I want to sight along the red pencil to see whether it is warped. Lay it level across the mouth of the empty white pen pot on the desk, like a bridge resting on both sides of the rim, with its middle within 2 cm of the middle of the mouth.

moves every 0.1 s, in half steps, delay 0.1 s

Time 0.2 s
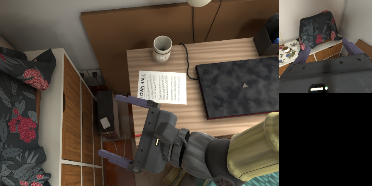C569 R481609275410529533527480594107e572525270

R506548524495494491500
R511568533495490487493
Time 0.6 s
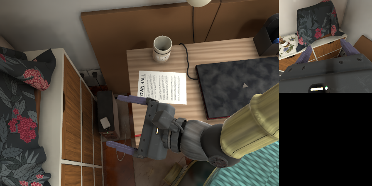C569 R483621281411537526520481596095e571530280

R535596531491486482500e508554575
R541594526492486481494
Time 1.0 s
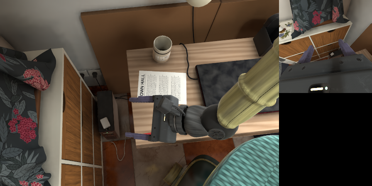C569 R491642287415550515509485599083e573542296

R554590516492488484500e525558559
R558588515492488484495
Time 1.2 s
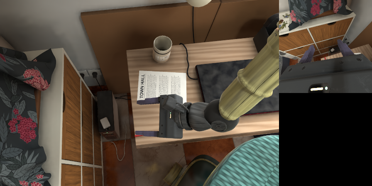C569 R495650289417554511505487599077e576549304

R561588513493488483500
R565586511493488483494
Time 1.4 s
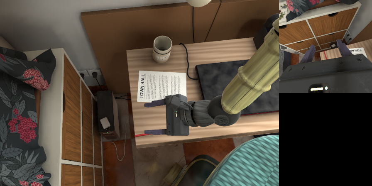C569 R503662291420560504498490599072e579556310

R566584508492490484500e534558538
R565582506492490486496
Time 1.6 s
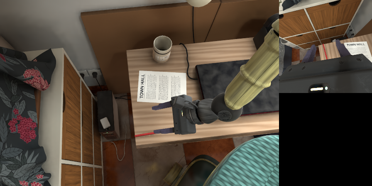C569 R510672292424565499493493600066e583563315

R564580505494490485500
R560574506495490487500
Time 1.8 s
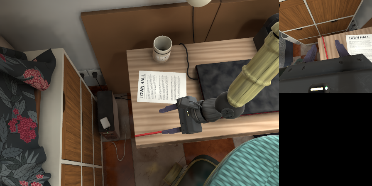C569 R517681293428569495489496599062e587569319

R549558503496492488500
R535540502496496493500e513526511
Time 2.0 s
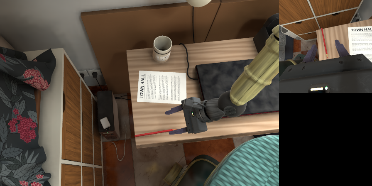C569 R523689294431572491485498599062e591576323

R520522499497498495500e503510505
R506508499499498498497e501504502
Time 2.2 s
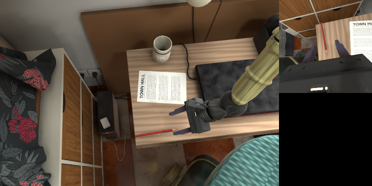C569 R526692294433573489484500599062e593579324

R501500502500500500497
hold
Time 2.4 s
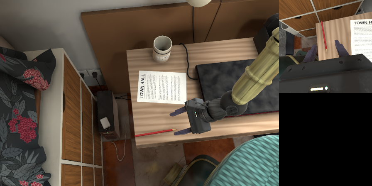C569 R526693294433573489483500599059e593580324

hold
R499500498
hold
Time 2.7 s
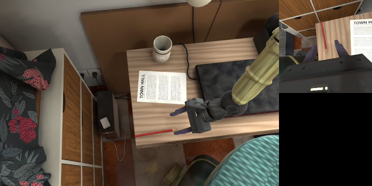C569 R526693294433573489484500599059e594579324

hold
R497500499500500500493
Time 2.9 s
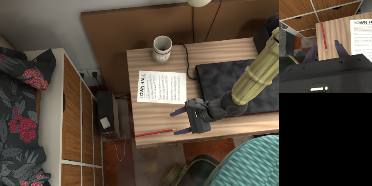C569 R526693294433573489484500599059e593579324

R491508496
R480518492502500499480
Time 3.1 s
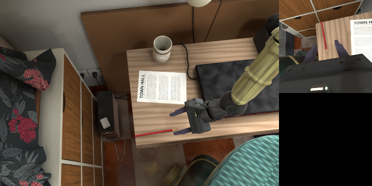C569 R526693293433573489484500599052e593579324

R467528488
R456536485500498500494
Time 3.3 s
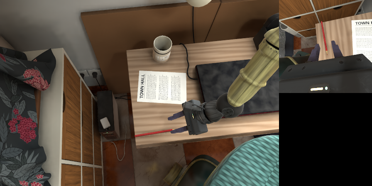C569 R524695293433574489484500599039e590581325

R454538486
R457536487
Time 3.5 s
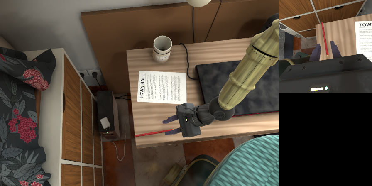C569 R518700291433574488483500599033e584585325

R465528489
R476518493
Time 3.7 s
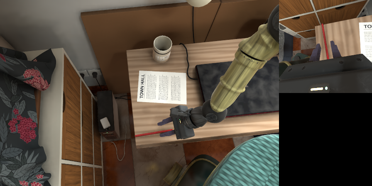C569 R514704290433574488483500599033e579590326

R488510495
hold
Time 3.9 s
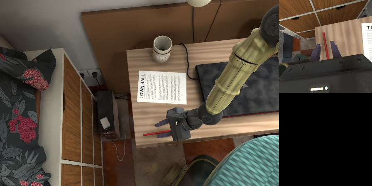C569 R512705289433574489483500599033e576592325

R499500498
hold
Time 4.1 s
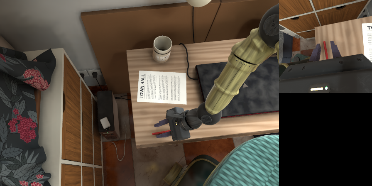C569 R512706289433574489483500599033e575593325

R499498498
R502498504
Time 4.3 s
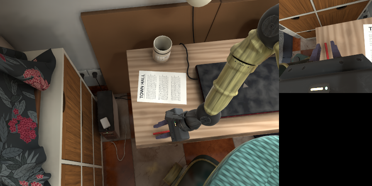C569 R511705288433574488483500598033e574593325

R514496504
R529492503
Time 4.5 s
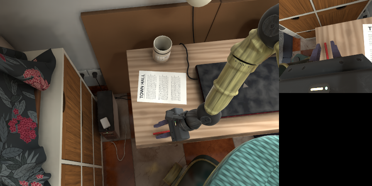C569 R512705289433574489483500599033e575593325

R550490505
R573494509e562492510
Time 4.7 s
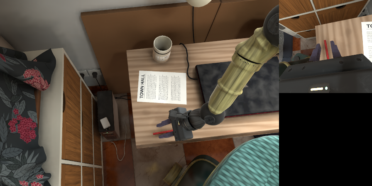C569 R516704289433574489483500599033e577592325

R574502511e564500509
R556508507499500498500e554506508
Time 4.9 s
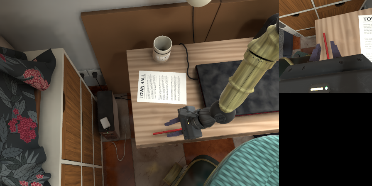C569 R522704290433574489483500599033e584591326

R533510503
R513504500
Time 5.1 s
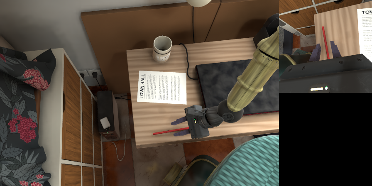C569 R529705291434574489483500599033e590592327

hold
hold
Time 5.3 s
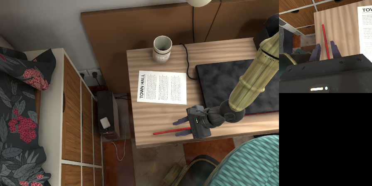C569 R530705291434574489483500599033e592592328

R496508500500500500496
R490516498501500502493
